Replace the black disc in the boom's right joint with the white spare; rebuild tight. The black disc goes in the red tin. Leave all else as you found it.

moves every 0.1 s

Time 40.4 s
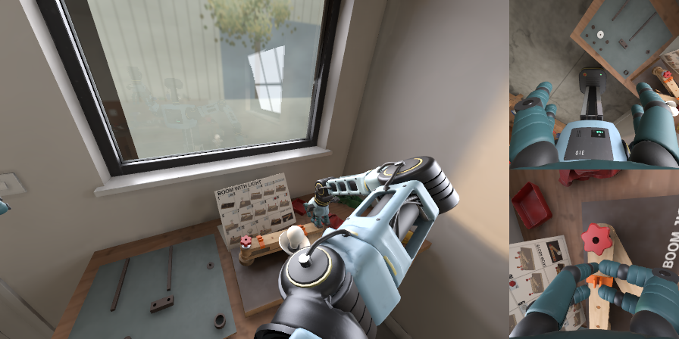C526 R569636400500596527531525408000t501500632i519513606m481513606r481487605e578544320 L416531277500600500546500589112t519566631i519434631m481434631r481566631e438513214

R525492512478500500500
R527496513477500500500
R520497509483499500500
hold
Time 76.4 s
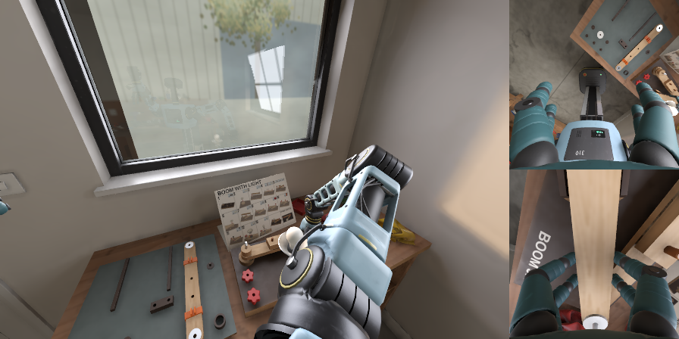C526 R560655382500600500423500564043t518471630i519531631m481531631r481472631e567542331 L416531277500600500546500589112t519566631i519434631m481434631r481566631e438513214

R501474498
R501469498
R500466498
R500466498
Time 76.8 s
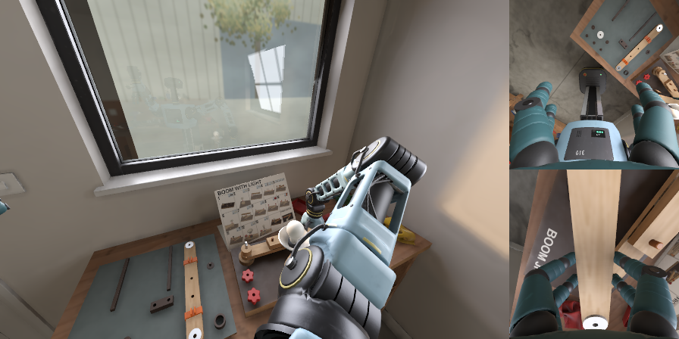C526 R560646382501600501423500564043t518472630i519531631m481531631r481472631e568536328 L416531277500600500546500589112t519566631i519434631m481434631r481566631e438513214

R500467498
R500476498
hold
hold
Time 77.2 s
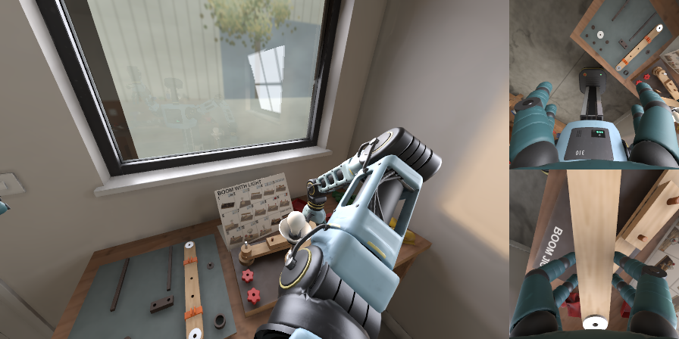C526 R560638382501600501423500564043t518472630i519531631m481531631r481472631e568531324 L416531277500600500546500589112t519566631i519434631m481434631r481566631e438513214

hold
hold
R506498497498501501500
R513499497498502502500e507507498
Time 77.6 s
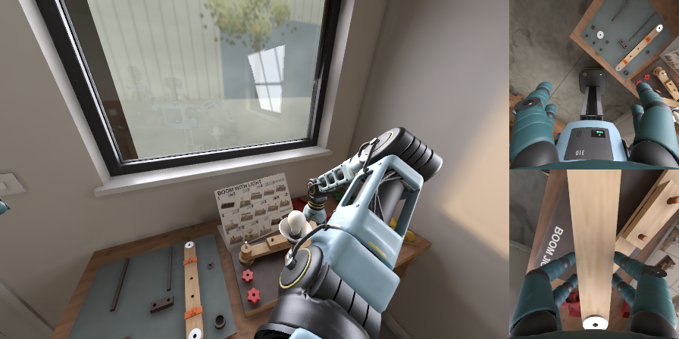C526 R561638382501600500423500564043t518472630i519531631m481531631r481472631e569531324 L416531277500600500546500589112t519566631i519434631m481434631r481566631e438513213

R522499496498504503500e510509496
R528500496498505503500e510509495
R533500495497506502500e509509495
R534501495497506502500
